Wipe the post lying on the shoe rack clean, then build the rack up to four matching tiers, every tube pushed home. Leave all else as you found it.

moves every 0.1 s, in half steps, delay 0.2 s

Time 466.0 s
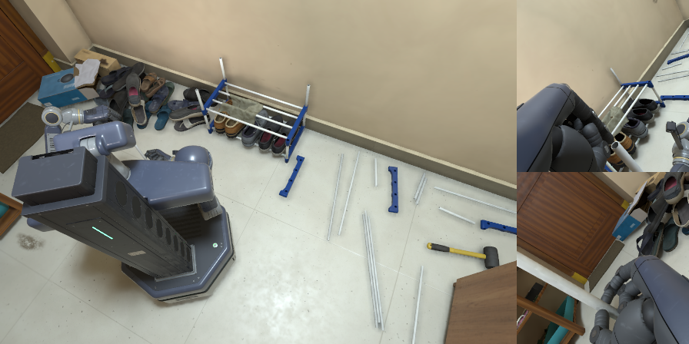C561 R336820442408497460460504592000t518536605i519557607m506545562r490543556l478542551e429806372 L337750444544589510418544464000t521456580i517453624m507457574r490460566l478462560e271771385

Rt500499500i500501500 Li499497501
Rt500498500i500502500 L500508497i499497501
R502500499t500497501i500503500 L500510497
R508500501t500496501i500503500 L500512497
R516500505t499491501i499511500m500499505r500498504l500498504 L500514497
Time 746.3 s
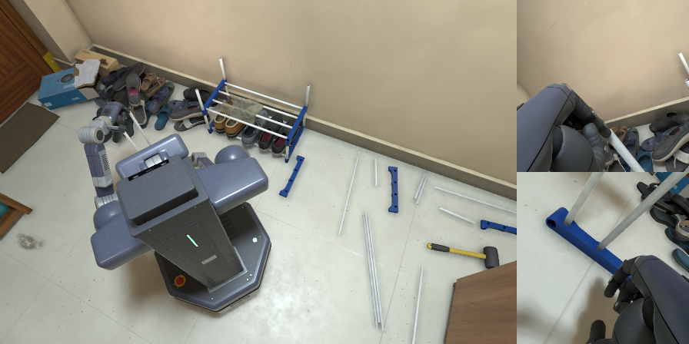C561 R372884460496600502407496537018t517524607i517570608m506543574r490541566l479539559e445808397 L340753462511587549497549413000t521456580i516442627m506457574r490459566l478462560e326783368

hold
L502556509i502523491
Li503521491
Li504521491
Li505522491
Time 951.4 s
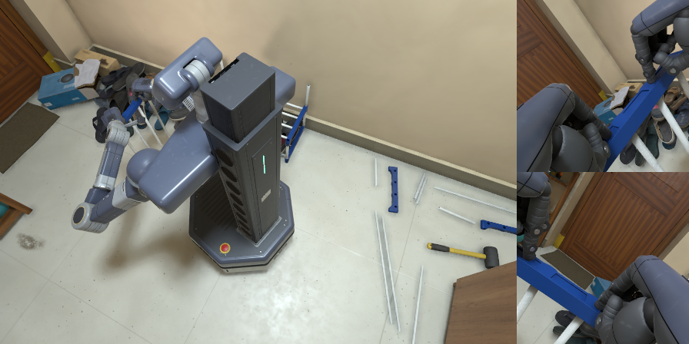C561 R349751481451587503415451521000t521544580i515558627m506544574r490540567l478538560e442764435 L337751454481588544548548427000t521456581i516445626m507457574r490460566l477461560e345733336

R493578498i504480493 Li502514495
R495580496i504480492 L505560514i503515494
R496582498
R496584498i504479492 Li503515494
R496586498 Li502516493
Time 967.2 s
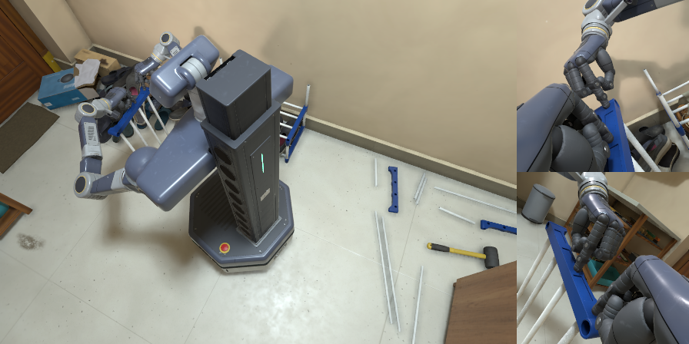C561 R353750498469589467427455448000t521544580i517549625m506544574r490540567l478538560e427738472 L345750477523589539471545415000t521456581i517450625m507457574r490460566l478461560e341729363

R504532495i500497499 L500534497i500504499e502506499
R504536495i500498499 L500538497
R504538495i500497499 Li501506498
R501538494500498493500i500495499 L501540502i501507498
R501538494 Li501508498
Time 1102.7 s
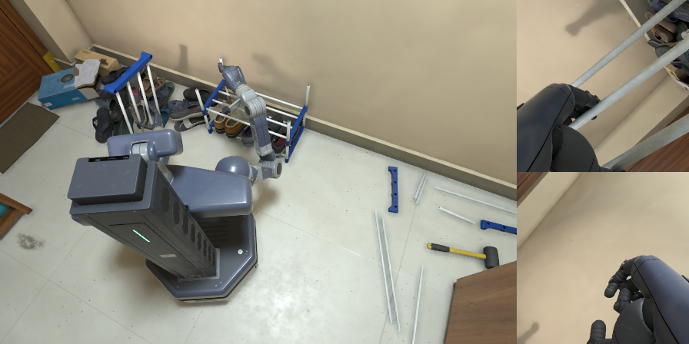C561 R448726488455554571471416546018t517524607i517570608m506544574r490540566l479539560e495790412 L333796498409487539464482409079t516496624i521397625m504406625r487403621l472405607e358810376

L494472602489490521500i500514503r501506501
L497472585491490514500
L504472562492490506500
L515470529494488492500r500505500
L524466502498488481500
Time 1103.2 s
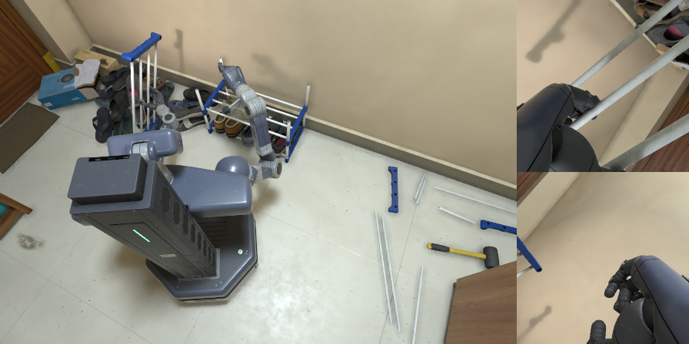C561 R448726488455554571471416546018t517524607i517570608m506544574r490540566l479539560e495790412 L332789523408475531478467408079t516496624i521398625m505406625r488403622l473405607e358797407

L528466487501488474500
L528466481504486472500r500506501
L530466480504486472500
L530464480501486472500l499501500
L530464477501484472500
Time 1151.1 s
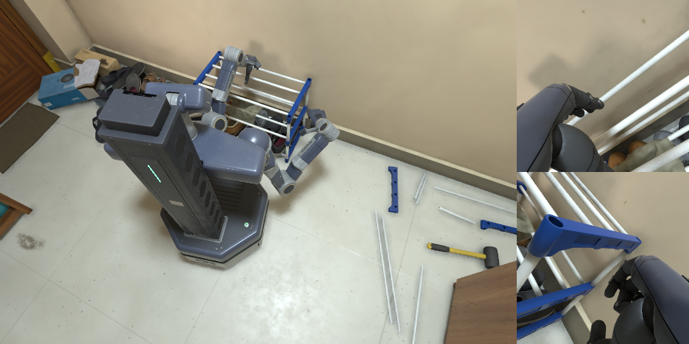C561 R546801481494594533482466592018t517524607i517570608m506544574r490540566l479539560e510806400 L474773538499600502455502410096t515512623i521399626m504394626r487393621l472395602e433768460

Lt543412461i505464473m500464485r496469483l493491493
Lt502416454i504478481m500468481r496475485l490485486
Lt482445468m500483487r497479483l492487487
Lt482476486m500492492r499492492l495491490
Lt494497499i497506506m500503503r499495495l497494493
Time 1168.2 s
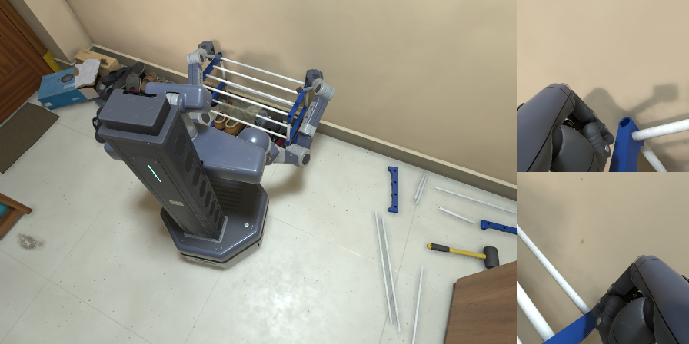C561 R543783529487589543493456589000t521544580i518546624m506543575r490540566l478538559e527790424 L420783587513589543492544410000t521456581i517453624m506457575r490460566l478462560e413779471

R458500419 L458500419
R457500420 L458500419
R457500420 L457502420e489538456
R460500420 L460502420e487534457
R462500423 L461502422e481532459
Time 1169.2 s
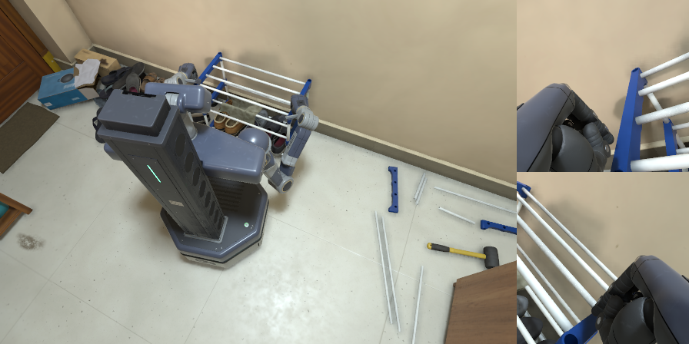C561 R523783489487589544493455589000t521544581i518548625m506543575r490540566l478538559e507807403 L400783547513589543492544411000t521456581i517452624m506457575r490460566l478462560e406800448

hold
hold
R500508490 L499506496
R500516483 L498512491
R499518486 L498514491
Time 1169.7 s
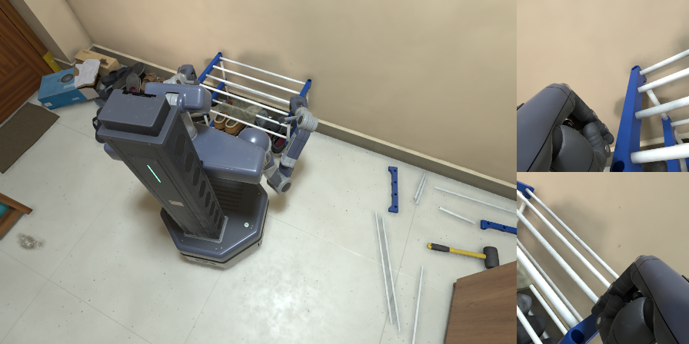C561 R522783488487589543493456589000t521544581i518548625m506543575r490540566l478538559e506807403 L399783546513590542492544410000t521456581i517452624m506457575r490460566l478462560e406801448

R500514493 L498516494
L499512496
L500508497
R500500500 Li500501500
hold
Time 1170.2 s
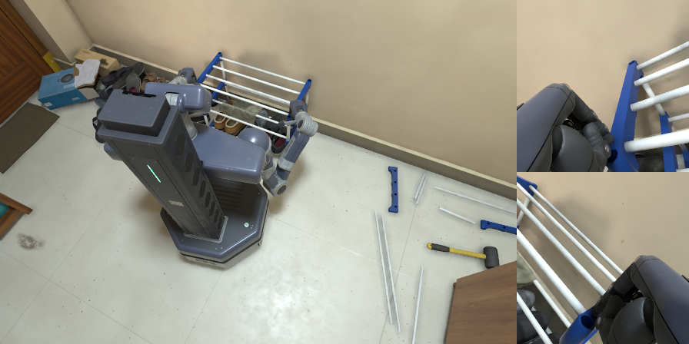C561 R522787486487589543492456589000t521544581i518548625m506543575r490540566l478538559e501809401 L399787544513590543492544410000t521456581i517452624m506457575r490460566l478462560e404803444

Li500501500
Ri499500500
hold
hold
R500504500 L500510500
R500510500 L499518498
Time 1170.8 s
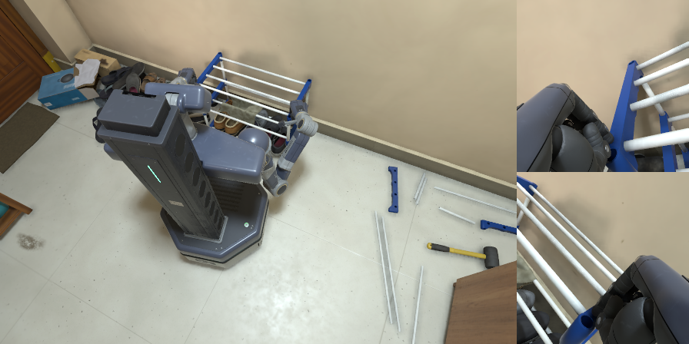C561 R522787486487589543492456589000t521544581i517548625m506543575r490540566l478538559e501809401 L399787544513589543492544411000t521456581i517452625m506457575r490460566l478462560e403803444

R500512500 L497524500
R500516500 L498530501
R502522499 L497536500i501503499
R502526499 L497542500i501504499
R501526502 L498542501
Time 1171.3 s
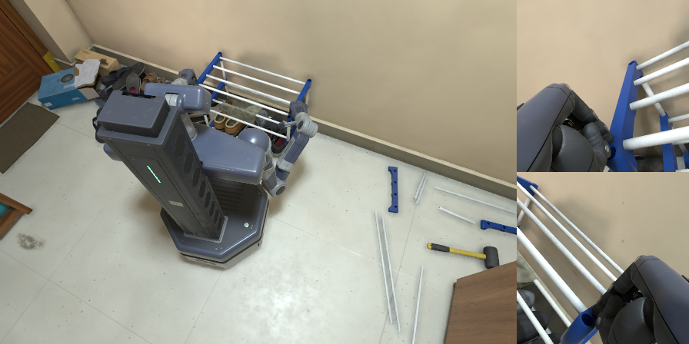C561 R522788485487589544492455589000t521544581i517549625m506543575r490540566l478538559e500809400 L399788544514588545492546411000t521456581i517450625m506457575r490460566l478462560e402804442

R501526502i500497499 L498542501
R502528503i500496499 L500542503i501506498
R501530504i501495498 L500544503
R501530504 L500546503
R501532504 L501546504i500505498
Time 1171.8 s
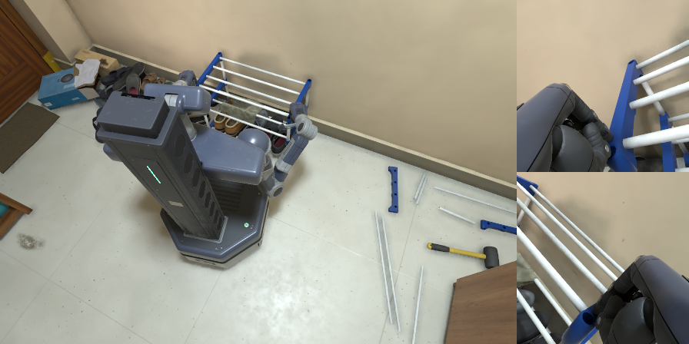C561 R522789485487588545492454588000t521544581i517550625m506543575r490540566l478538559e497810399 L399789543514588546493547412000t521456581i517450625m506457575r490460566l478462560e401805439

Ri500497499
hold
L498544504i500503499
hold
hold
Li500503499
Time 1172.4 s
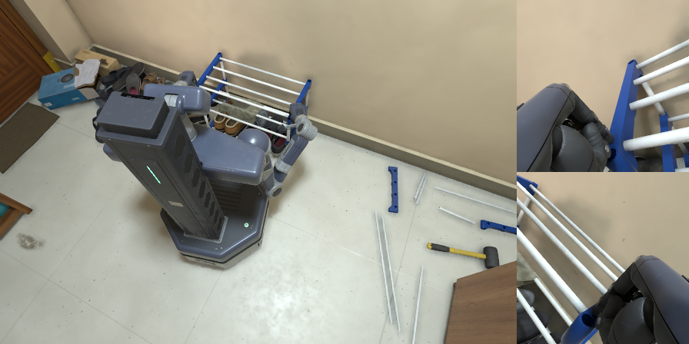C561 R522790485487588545492454588000t521544580i517549625m506543575r490540566l478538559e496810399 L399790543514587546493548412000t521456580i517452624m506457575r490460566l478462560e400806439

hold
R501526504 L499538506
R501522504 L499532506
L500526507
R500522503 L501522504i500503499
R500524500 L501518504
R501526502i500499499 L502514506
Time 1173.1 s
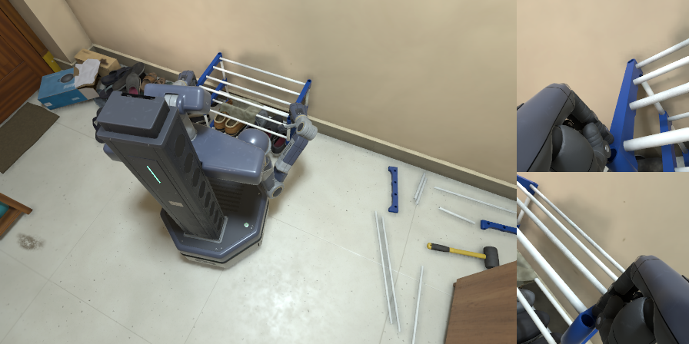C561 R522790485487588545492454588000t521544580i517548625m506543575r490540566l478538559e496810399 L399790544514588545493546412000t521456580i517453624m506457575r490460566l478462560e401805440

Li500502499
R500528503 L501514502
L501514502
Ri500500499 Li499498500
hold
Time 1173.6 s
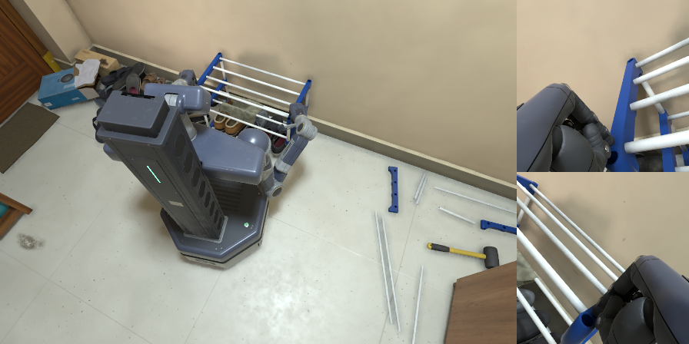C561 R522790485487588545492454588000t521544580i517548624m506543575r490540566l478538559e496810399 L399789544514589544493545411000t521456580i518455623m506457575r490460566l478462560e402804441

Ri500501500
hold
Ri499501500 Li499497501
Ri499502500
R500524503 L501512502i500499500
R501516504 L501508502i499498500
R501508504i499502500 L501506502i499497500
R500502507 L501502502
R500496507i499504501 L501498502
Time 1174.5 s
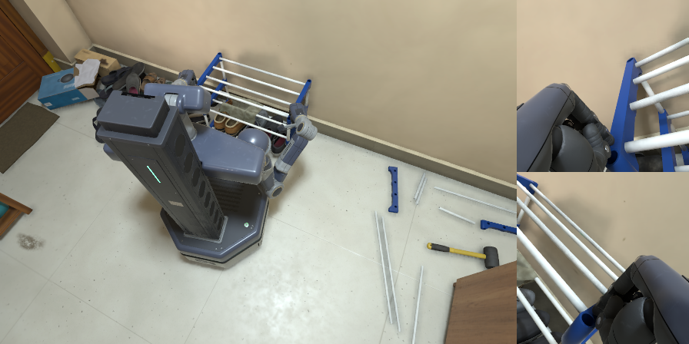C561 R522790485487589544492454589000t521544581i517549625m506543575r490540566l478538559e497810399 L399789544514589543492544411000t521456580i518455624m506457575r490460566l478462560e402804442

R501488504 L501490502
R500486500 L500488500i499496501
Ri499503501 L499492498i499497501
Ri500501501 Li500498501
Ri500501500
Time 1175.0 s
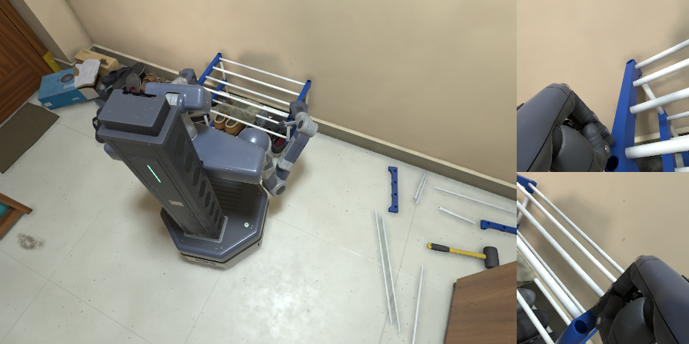C561 R522788486487589543493456590000t521544581i517548625m506543575r490540566l478538559e500809401 L399788545513590542492543410000t521456580i518454624m506457575r490460566l478462560e403803443

Ri500499500
Ri500499500
Ri500498500
R500498500i500499500
R502492506 L502494503
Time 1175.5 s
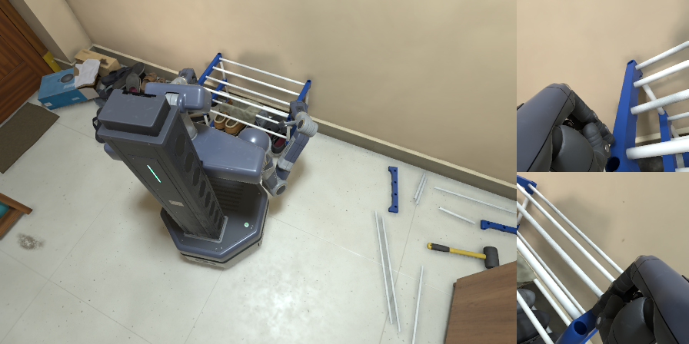C561 R522788486487589543493456589000t521544581i517549625m506543575r490540566l478538559e500809401 L399788545513590542492544410000t521456581i518452625m506457575r490460566l478462560e403803443

R506484515 L504486509
R517484535e544486512 L512484526
R527488555 L520486543e525474533
R534492567 L528492557e528470537
R537496575 L532496566
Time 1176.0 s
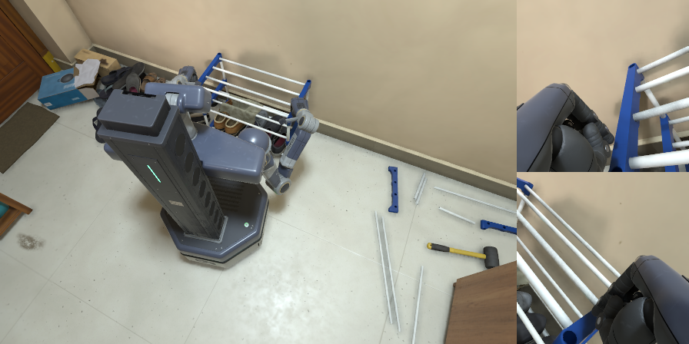C561 R524785490487589543492456589000t521544581i517547624m506543575r490540566l478538559e506807403 L400785547513590542492544410000t521456581i518452625m506457575r490460566l478462560e405801447

R539500581 L536500571
R539500581 L534500572
R539498581 L533500570
R539498581 L533500570
R539500578 L534500572
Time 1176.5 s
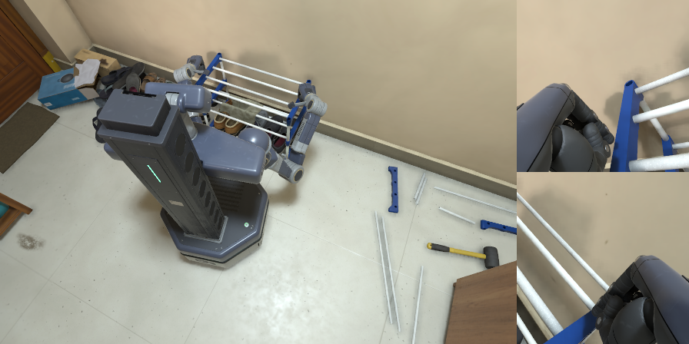C561 R534784511486590542492457590000t521544581i517547624m506543575r490540566l478538559e520799413 L409785566513590542492543410000t521456581i518452625m506457575r490460566l478462560e411792458

R537500575 L534500572
R529498558 L534500567
R519498538 L530500563
R510498520 L522498549
L514498532
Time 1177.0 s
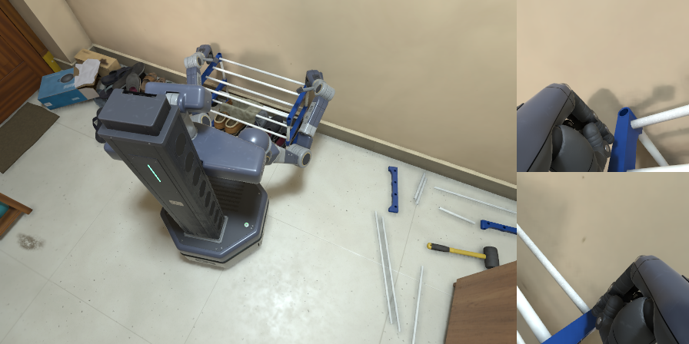C561 R544785531486590542492457590000t521544581i517547624m506543575r490540566l478538559e528788426 L419785585513590542492543410000t521456581i518452625m506457575r490460566l478462560e412781470

L506500515
R499498498
hold
L499498498
hold
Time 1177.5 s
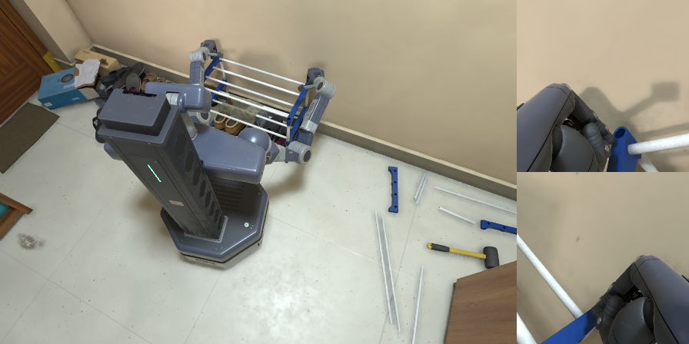C561 R546785534487589543492456589000t521544581i517547624m506543575r490540566l478538559e528787428 L423785593513590542492543410000t521456581i518452625m506457575r490460566l478462560e411775475

R498504501 L499506498
R498512501 L496514498
R498516501 L496518498
R497514500 L498516497e504504495
R499510498 L499512496
R499508498 L499512496
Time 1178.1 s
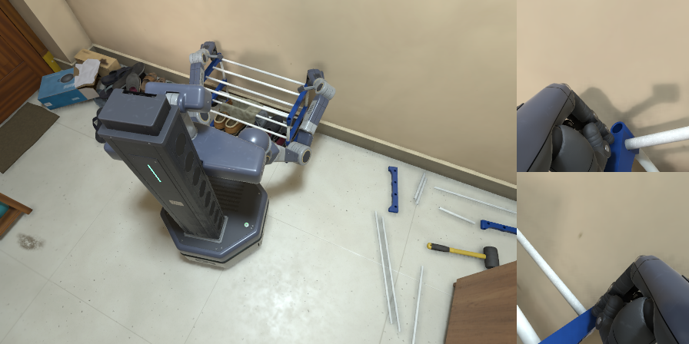C561 R546787534487589543492456589000t521544581i517547624m506543575r490540566l478538559e527788428 L422788593513590542492544410000t521456581i518452625m506457575r490460566l478462560e411776474

L499512498
hold
L499512498i500502499
hold
hold
Li500503499
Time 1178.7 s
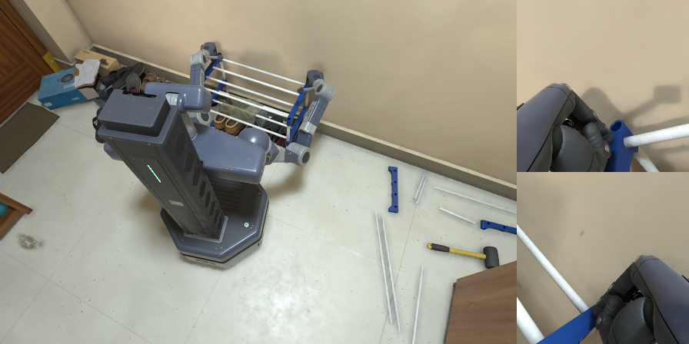C561 R546788534487589543492455589000t521544581i517548625m506543575r490540566l478538559e527788427 L422788593514589543492545411000t521456581i517451625m506457575r490460566l478462560e412777473

Li500505499
R498510497 L499518496
R498516494 L500526493i500504499
R497524492 L501532492
R495530494 L501542492
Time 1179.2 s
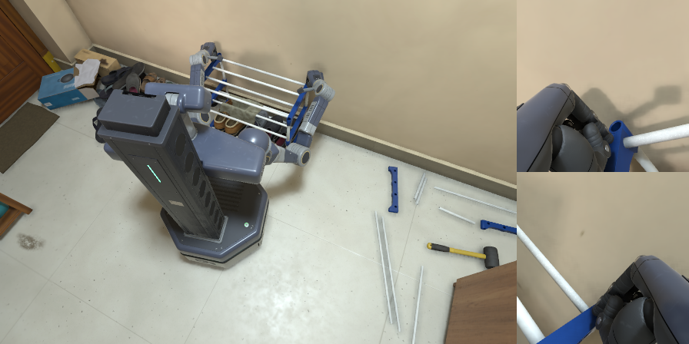C561 R545788534487589544493455589000t521544581i517549625m506543575r490540566l478538559e527789427 L422788593514589544493545411000t521456581i517451625m506457575r490460566l478462560e412777473

R496538495 L501552492i501506498
R498544497496500501500i501495498 L503560490i501507498
R496542498 L502558493i502511497
R494538499i501493498 L501556494i502514496
R496540501i501492498 Li502515495
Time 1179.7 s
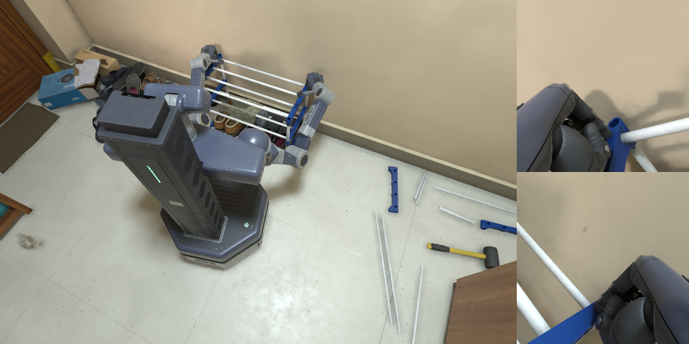C561 R545791532487588546493453588000t521544581i516555626m506543575r490540566l478538559e525791425 L423791591514588546493548412000t521456581i516443627m506457575r490460566l478462560e411780471

R496542501i501491497e500504493 Li502516495
R496544501i502490497
R496546501i503485495 Li503516495
R494546502i503482494
R494546502i503481494 Li503517494
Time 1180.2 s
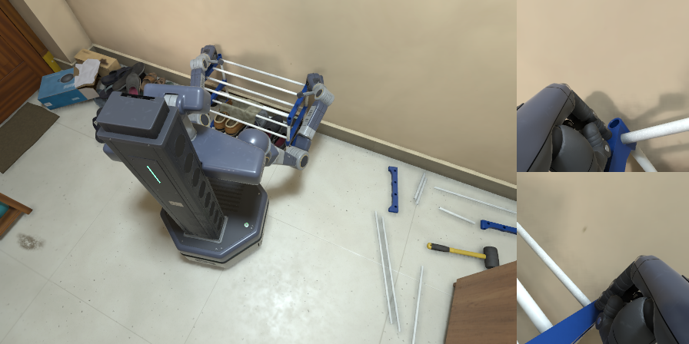C561 R546791532488587547493452587000t521544581i516558627m506543575r490540566l478538559e525791424 L422791591514587547493548413000t521456581i516445626m506457575r490460566l478462560e411780471

Ri503480493
Ri503480493 Li502518494
Ri503480493 Li503521492
Ri504479492 Li503520493
Ri503481493 Li503520492
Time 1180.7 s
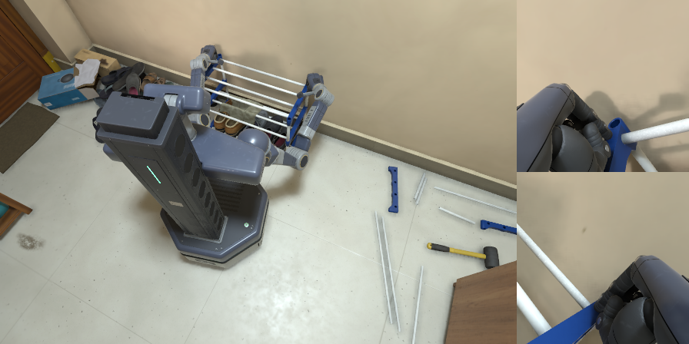C561 R546791532488587548493451587000t521544581i516555626m506543575r490540566l478538559e525791424 L422791591514587547493548413000t521456581i517446626m506457575r490460566l478462560e411780471

R494540502i503482492 L503548498
R495530504i502483492 L501536502i503520491
R493518508i498484493 L501522504i504521491
R496510508i500484492 L498512504
R499500506i502485493 L498502504i504518492
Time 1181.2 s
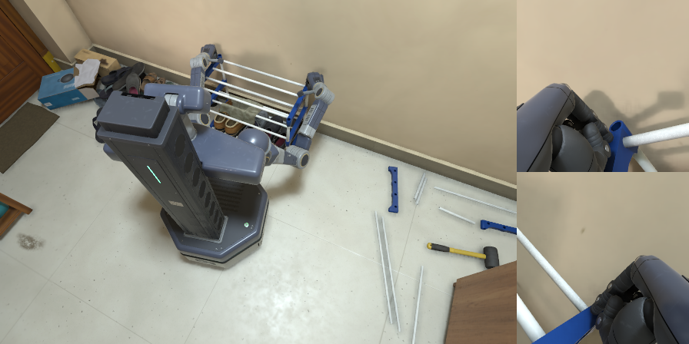C561 R546790533487588546493453588000t521544581i519548625m506543575r490540566l478538559e526791425 L423790592514588546493547412000t521456581i517451625m506457575r490460566l478462560e411779472

R498490501i502488494 L498490501i504516492
R499488498 L497486500i504514492
R500488500i500498499 Li503511494
Ri499506503 Li499498501
Ri499508504 L500498500i499493503
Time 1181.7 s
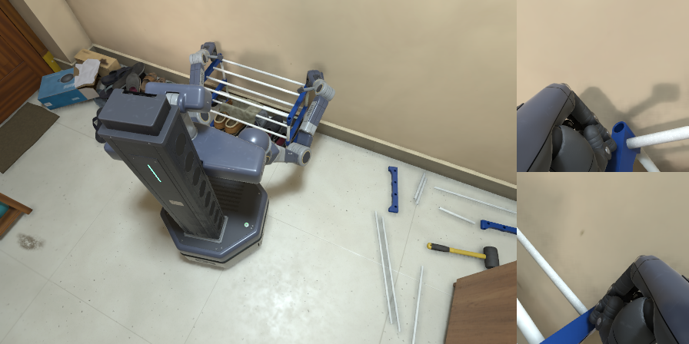C561 R546788534487589543493456589000t521544580i519536619m506543575r490540566l478538559e527788427 L422788593513590542492544410000t521458581i520465619m506457575r490460566l478462560e411776474

Ri498505502 Li499494503
Ri498504501 Li499497501
Ri499504501
Ri499504501 Li500498501
R499498498i500500501 L499498498
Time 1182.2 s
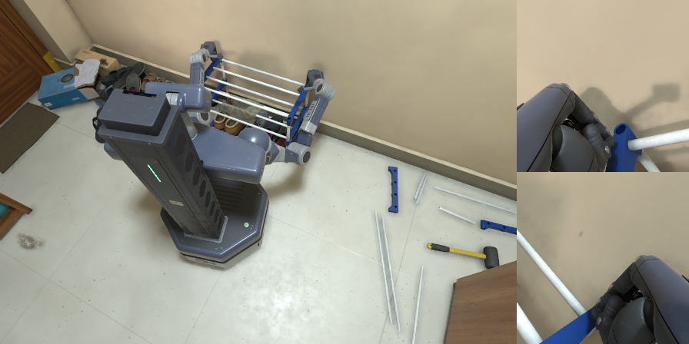C561 R546788534487589543493456589000t521544581i518544623m506543575r490540566l478538559e527788427 L422787593513590542492544410000t521457581i518456623m506457575r490460566l478462560e411776474

R499486498 L499488498
R499470498 L499470498i499498501
R499450498i500500501 L499450498i499498501
R497436500 L499438498
R497444500i500502501 L499446498
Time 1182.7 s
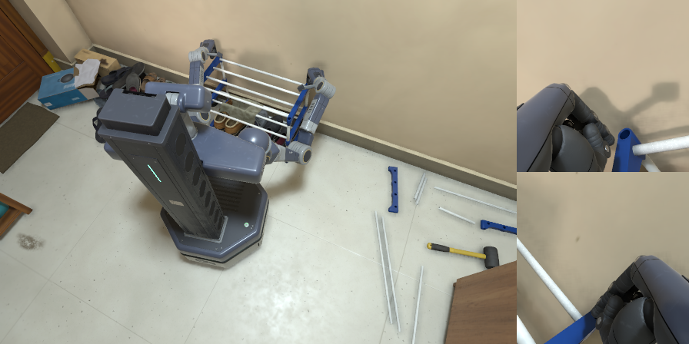C561 R546784534487589543493456589000t521544581i518546624m506543575r490540566l478538559e528787428 L422783593513590542492544410000t521456581i518454624m506457575r490460566l478462560e412775475

R500460500 L499462498
R500480500 L499480498
hold
hold
hold
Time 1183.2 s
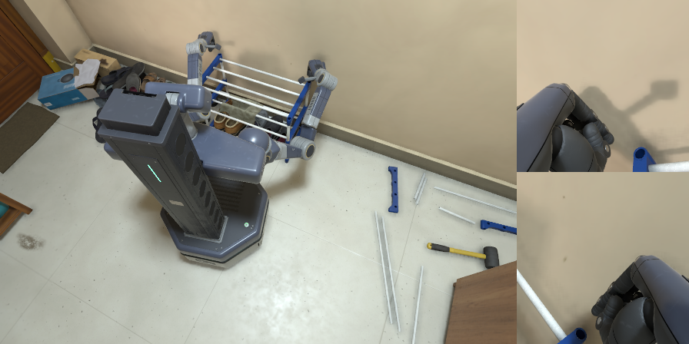C561 R546773534487589543493456589000t521544581i518548625m506543575r490540566l478538559e531782431 L422773593513590542492544410000t521456581i517452624m506457575r490460566l478462560e413770477

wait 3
R484496492502498499500 L496498485503504500500e508510491
R465496487504498499500 L495498466504508499500
R440494477509496498500 L491496442507514500500
R420492470512496499500e473542471 L485494421510520500500
R408492464513494498500 L481494409512524499500
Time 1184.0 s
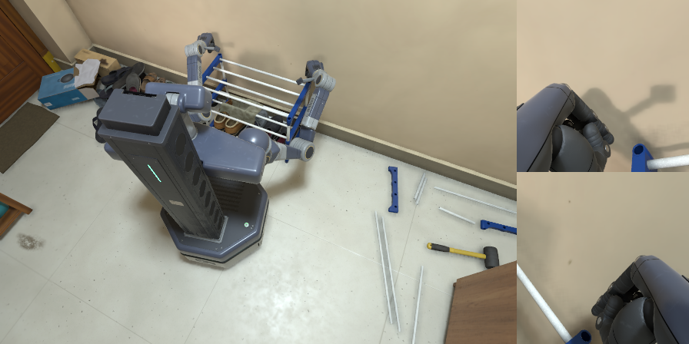C561 R542773533487589544492454589000t521544581i518548625m506543575r490540566l478538559e530784430 L422772590515589544490545411000t521456581i517452624m506457575r490460566l478462560e414773475

R402492464513494498500 L483496405512524499500
R401494465514494499500 L482496403512524499500
R402494464514492499500 L484494402512526499500
R406492466513492498500 L484494402510526500500
R413492468512494499500 L483496405509526498500e477538460
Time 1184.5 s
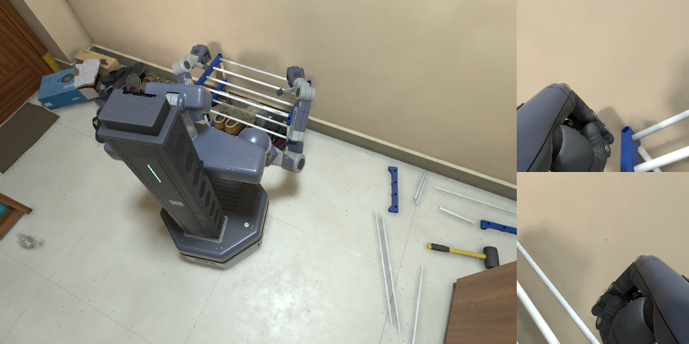C561 R517771524486583555487444582000t521544581i518548625m506543575r490540566l478538559e520797421 L418771566524583550473555421000t521456581i517452624m506457575r490460566l478462560e411790462

R433494475509496498500 L483496408509526498500e478532461
R458496484506496498500 L486496415509522498500
R480498493 L489496436507516500500
R493500498 L491498459504512499500
L494500479502508499500
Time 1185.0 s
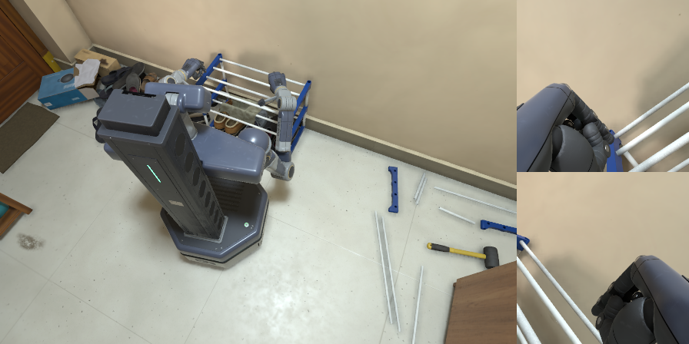C561 R497769517485577562482436575000t521544581i518548625m506543575r490540566l478538559e509804416 L414769540536578551457563435000t521456581i517452624m506457575r490460566l478462560e404800450

hold
hold
L500498500
hold
hold
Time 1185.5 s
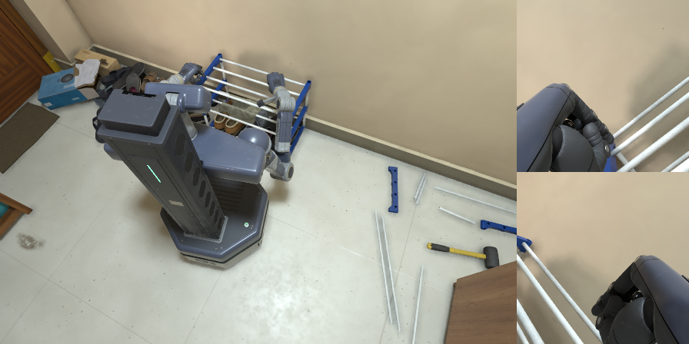C561 R497769517485577562482436575000t521544581i518548625m506543575r490540566l478538559e509804415 L413769534539576551453564440000t521456581i517452624m506457575r490460566l478462560e401802448

Lt500500502i500497501
Lt499502518i498483504
Lt496519538i497462504
Lt495542541i498453500
Lt495552525i500458495l501499500
Lt498538508
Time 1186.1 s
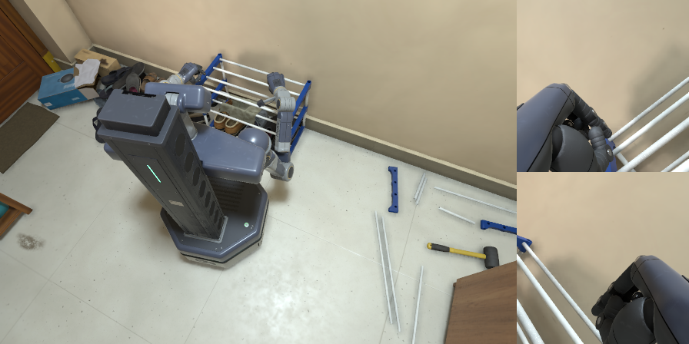C561 R497769517485577562482436575000t521544581i518548625m506543575r490540566l478538559e509804415 L413769535539577551453564440000t520458598i515436628m506457575r490460566l478462560e402802448

Lt499520499
Lt499508498i500494498
hold
hold
hold
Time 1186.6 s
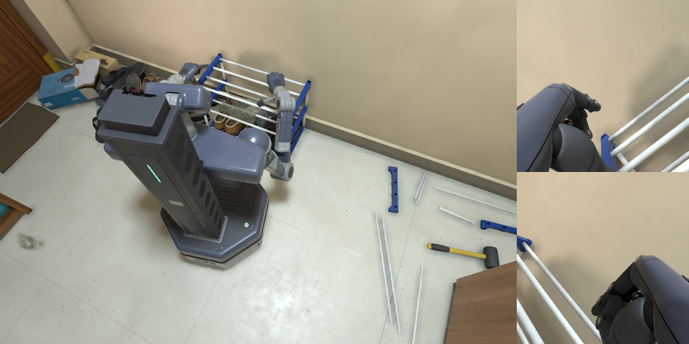C561 R497769517485577562482436575000t521544581i518548625m506543575r490540566l478538559e509804415 L413769535539577551453564440068t515510624i515398625m506457575r490460566l479461560e402802448

B500500498
B501499492
B503497483
B504494473
B505492463
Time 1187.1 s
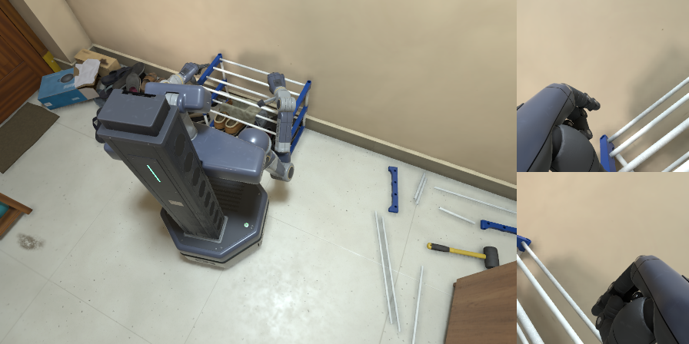C561 R498769516485577562482436575000t521544581i518548625m506543575r490540566l478538559e509804415 L415769535540576551452564440071t515512623i515396624m506457575r490460566l479461560e402802448

B507491453
B508490445
B509488438
B510487433
B510486428
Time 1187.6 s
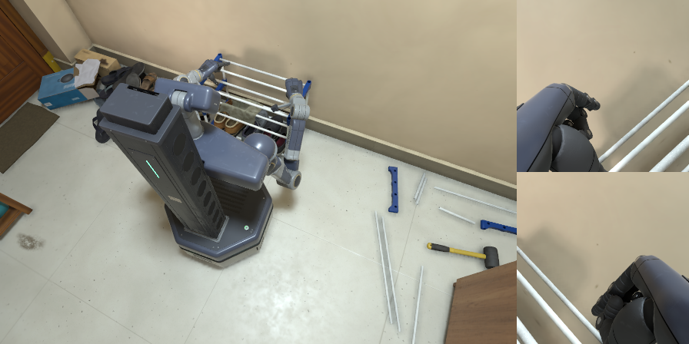C561 R522769506495577564494436577000t521544581i518548625m506543575r490540566l478538559e517804404 L443769537547577544444564448071t515512623i515396624m506457575r490460566l479461560e417802453

B511485424
B511485422
B511485421
B511485422
B511485424
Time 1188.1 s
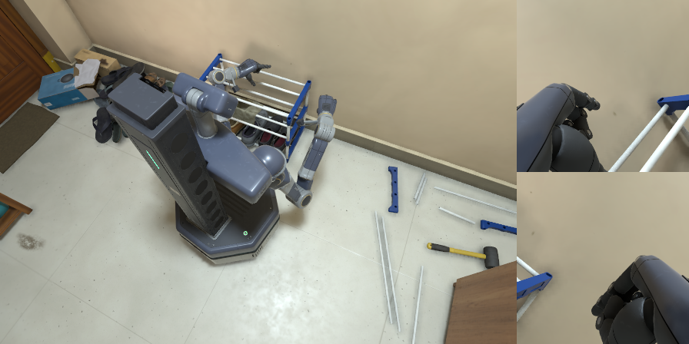C561 R560769478513577563516436575000t521544581i518548625m506543575r490540566l478538559e527804381 L492769530557577529432564466071t515512623i515396624m506457575r490460566l479461560e444802457

B510485428
B510486432
B509488438
B508490445
B507491453
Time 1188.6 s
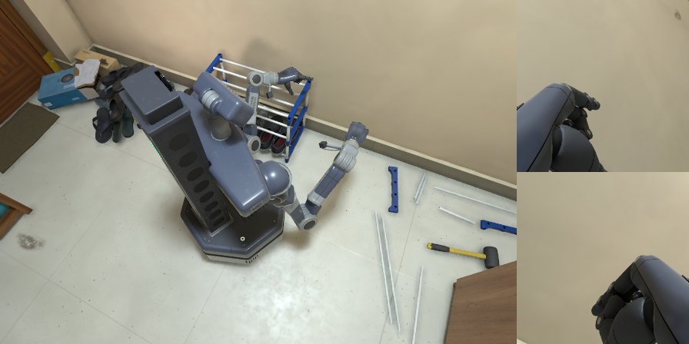C561 R589769440530577557536436568000t521544581i518548625m506543575r490540566l478538559e530804356 L539769509563577512425564486071t515512623i515396624m506457575r490460566l479461560e472802452

B506493462
B504495471
B502496481
B501498491
B501500495
